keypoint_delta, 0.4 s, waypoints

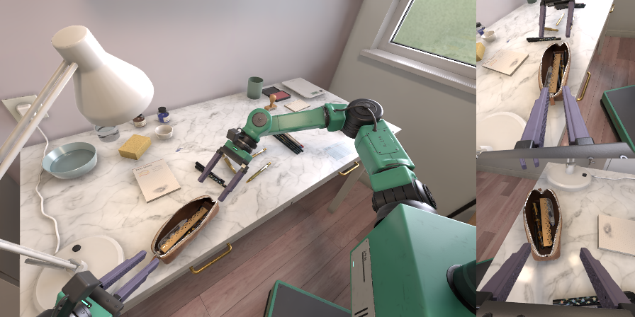R -37 476 380, -55 64 -55, -69 3 72, 80. L -147 448 165, 33 54 77, 89 9 -44, 21. Camera 539, 5 68 73, 100 -8 0

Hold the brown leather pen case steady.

R492504498538498489505492465 L486494507497516488498515490
